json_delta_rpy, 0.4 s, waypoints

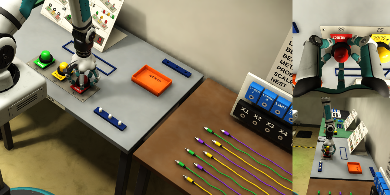R 488 68 44, 0 0 -100, 77 64 0, 64, tips 0 -40 146, 38 -12 146, 24 32 147, -23 32 146, -37 -12 146. Base. Camera -356 -773 1214, 59 36 -72, 63 -77 13

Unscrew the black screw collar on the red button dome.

{"arm": {"position": {"x": -0.5, "y": -0.1, "z": -0.4}, "rotation": {"roll": -0.2, "pitch": 0.0, "yaw": -48.8}, "thumb": {"thumb_x": 0.0, "thumb_y": -0.1, "thumb_z": 0.0}, "index": {"index_x": -0.7, "index_y": -0.1, "index_z": -0.1}, "middle": {"middle_x": 0.1, "middle_y": 0.1, "middle_z": -0.1}, "ring": {"ring_x": 0.0, "ring_y": 0.1, "ring_z": -0.1}, "little": {"little_x": -1.0, "little_y": 0.0, "little_z": 0.0}}}
